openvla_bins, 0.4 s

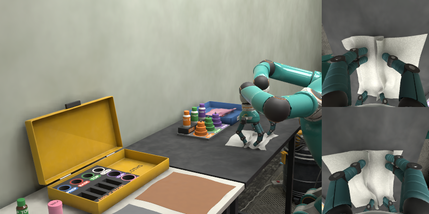R 490 116 1856, 9 98 20, 83 4 -56, 45, tips 0 -31 145, 12 30 146, -12 30 146. L 397 155 1716, 9 98 20, -83 -3 56, 32, tips 0 24 143, 12 -25 145, -12 -25 145. Base. Camera 597, -3 -97 -24

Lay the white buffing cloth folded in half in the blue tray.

129 128 127 128 128 128 71 128 123 129 128 130 129 128 130 129 129 128 128 128 128 128 89 128 142 133 128 118 131 128 118 131 128 128 128
